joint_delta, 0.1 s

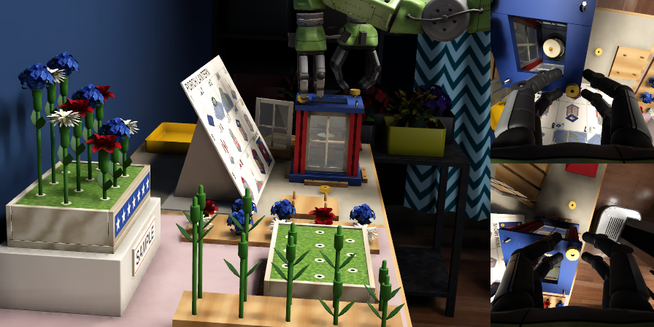R joints -18 -6 81 35 120 142 -51, 519 -75 212, 2 -7 -100, -98 -20 0, 30, tips 19 -23 147, 18 23 146, -18 23 146, -18 -23 146. L joints -14 38 26 45 121 148 49, 621 61 211, -7 -1 -100, -9 100 0, 30, tips 18 23 146, 18 -23 146, -18 -23 146, -18 23 146. Torso joints 825. Base. Camera 620 1903 537, 8 -96 -26, -100 -9 3

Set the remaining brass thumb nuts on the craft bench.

R499508474531450570736499t500501500i500500500m500499500r500500501 L501487544455499476216501t500500500i500501500m500500500r500501500 B500500500
